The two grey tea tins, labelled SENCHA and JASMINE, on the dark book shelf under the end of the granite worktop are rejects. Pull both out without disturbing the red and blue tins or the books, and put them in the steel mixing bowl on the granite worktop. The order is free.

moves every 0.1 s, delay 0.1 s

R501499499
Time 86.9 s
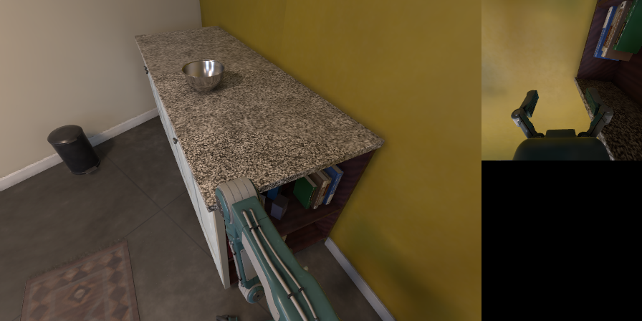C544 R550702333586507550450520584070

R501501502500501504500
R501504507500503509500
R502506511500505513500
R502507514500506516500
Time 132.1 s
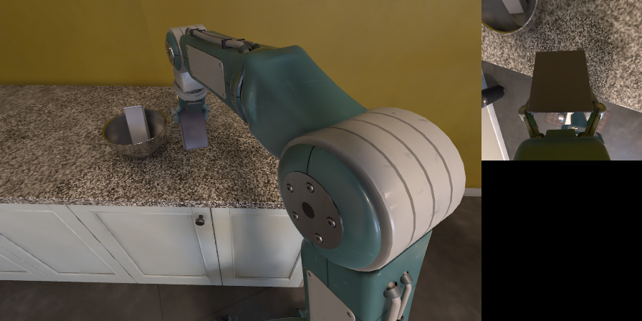C544 R466577367481593532593507535059

B510551459
B509546462
B508542465
B507538469
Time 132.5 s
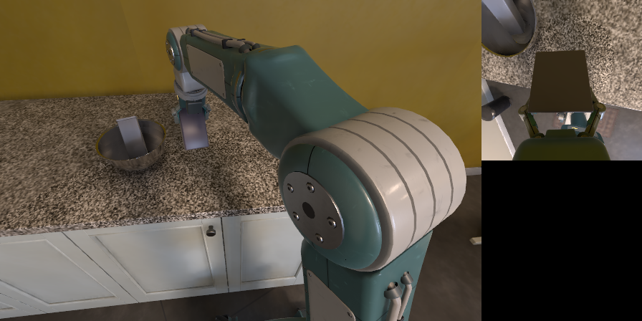C544 R466577367481593532593507535059

B506534472
B506530476
B505525479
B504521483
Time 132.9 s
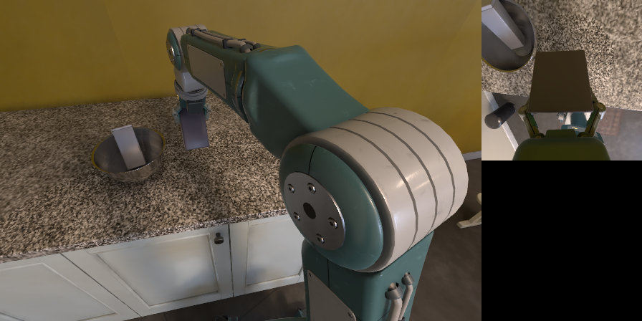C544 R466578366481593531593507535059

B502516487
B501511491
B501506495
hold
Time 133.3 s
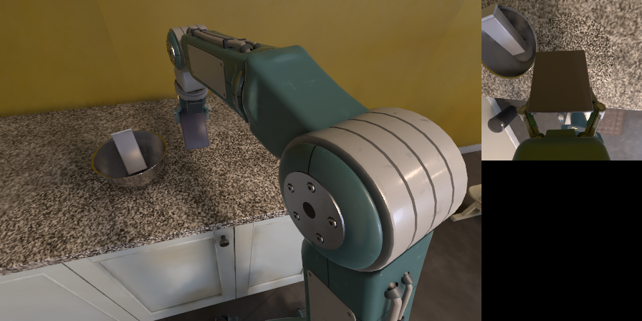C544 R467577367481593532593507535059

hold
hold
R484503501500497499500 B500500500
R465507503501495498500
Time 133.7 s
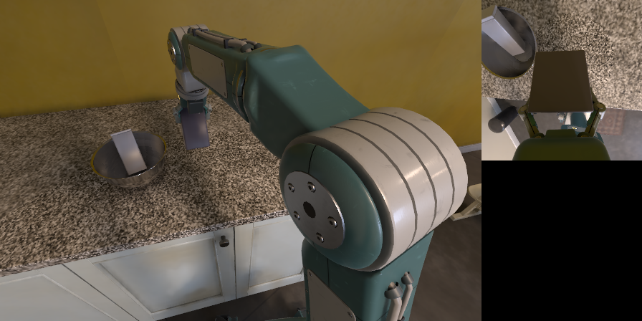C544 R466577367481593532593507535059

R453511505501494498500
R450512505501493498500
R450515504501493498500
R454516504501494499500
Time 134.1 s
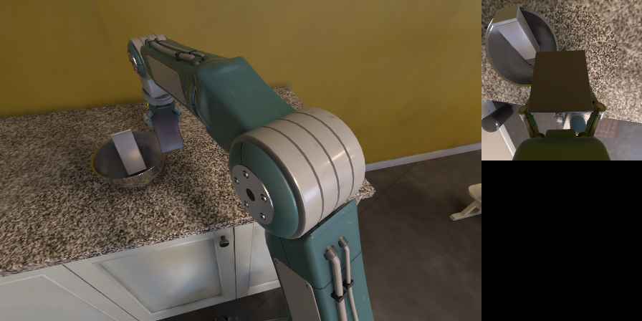C544 R445583369482593530590503544059

R458517503501495499500
R463518503501496499500
R468520502501496500500
R472522501501497500500
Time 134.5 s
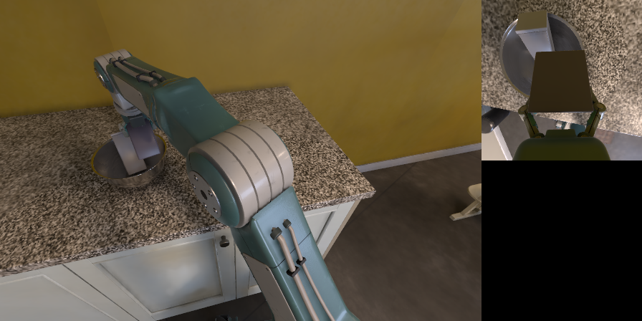C544 R427591371481594530586501551059

R478523499501498500500
R483524499
R488524498500499500500
R492523497
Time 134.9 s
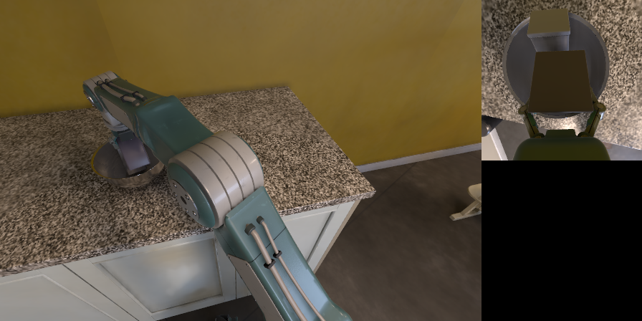C544 R417602371481593530585500553059

R496522497
R499519498
R501515498501500501500
R502510498
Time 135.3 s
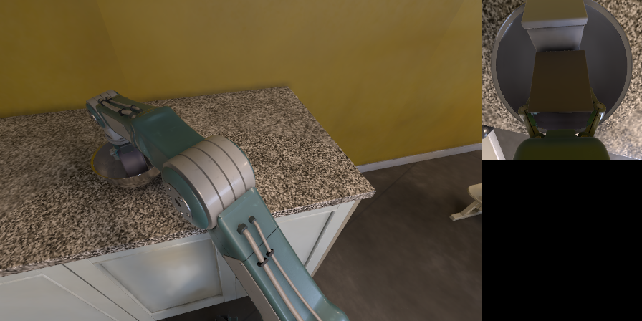C544 R414612371481593530585500553059

R502506498502500501500
R502504499502500501511
R501502499502500501500
hold
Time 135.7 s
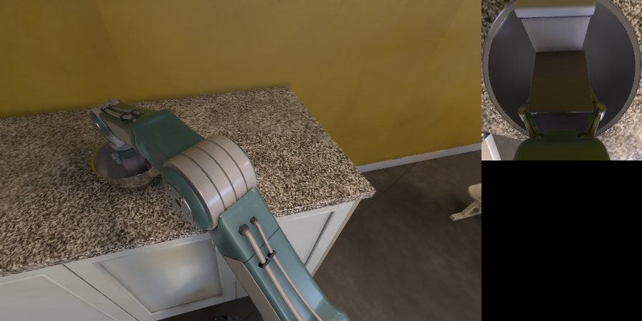C544 R415615371479592533584500554062

hold
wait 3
R502498499
R503498498
hold
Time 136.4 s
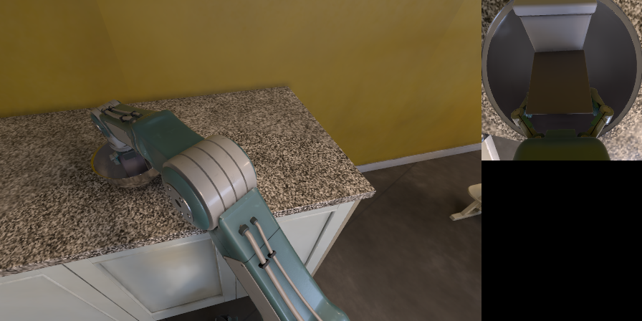C544 R414616371479592533584500553070

hold
hold
R503489496
R506478492
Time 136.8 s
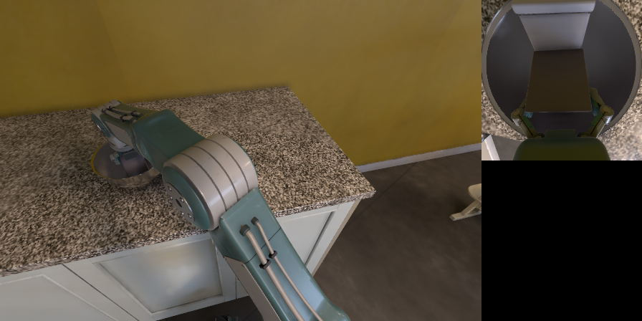C544 R415615370479592533585500553070

R509468487
R512464483
R519462477499500499500
R526464472
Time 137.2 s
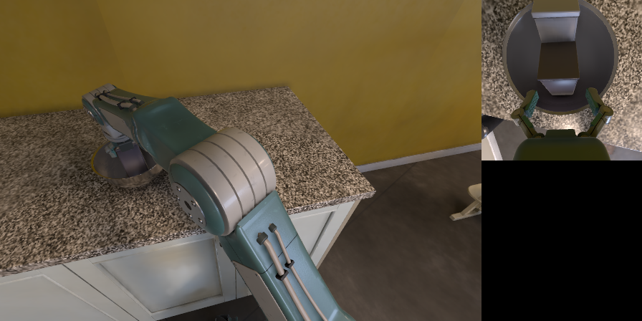C544 R419602364479592533584500553070

R529467469499499499500
R529470470499498499500
R526473473
R521478478499499499500
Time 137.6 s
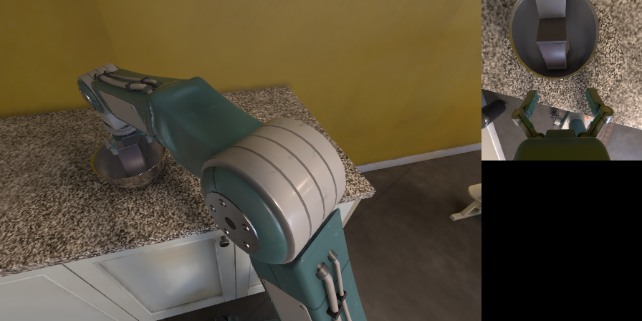C544 R431588352480593532584499555070

R513487487
R505496495
hold
hold
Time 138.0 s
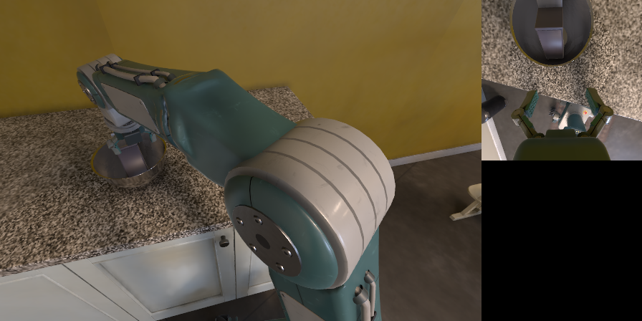C544 R435584348480593531583499556070

hold
hold
hold
hold
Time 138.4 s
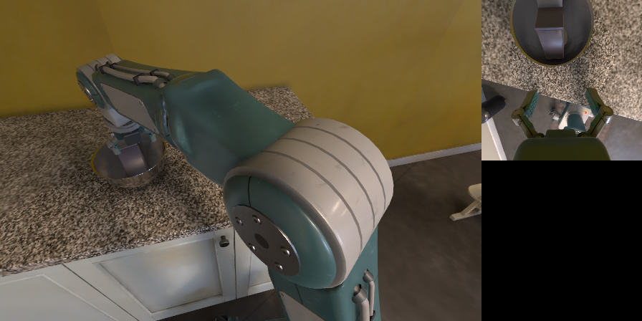C544 R435584348480593531583499556070

hold
hold
hold
hold
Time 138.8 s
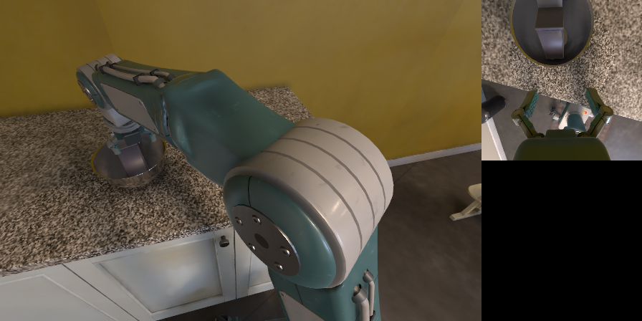C544 R435584348480593531583499556070

hold
hold
hold
hold
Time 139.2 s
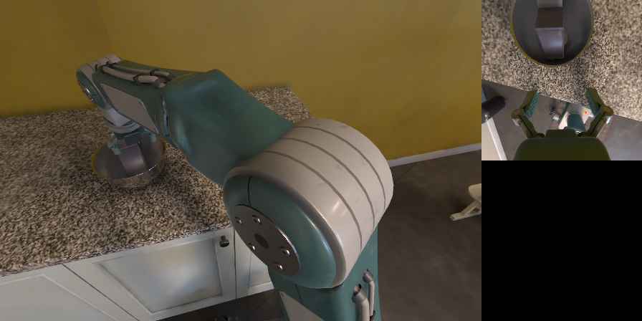C544 R435584348480593531583499556070

done
